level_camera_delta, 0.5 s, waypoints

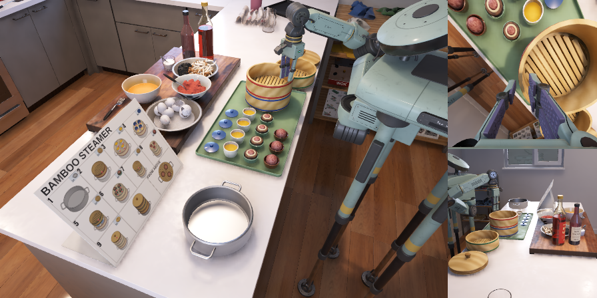R 268 626 1122, 0 100 0, -54 0 84, 24. Base. Camera 809, 0 68 73, 100 0 0

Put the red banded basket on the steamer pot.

R495500494500499500500 B500500500
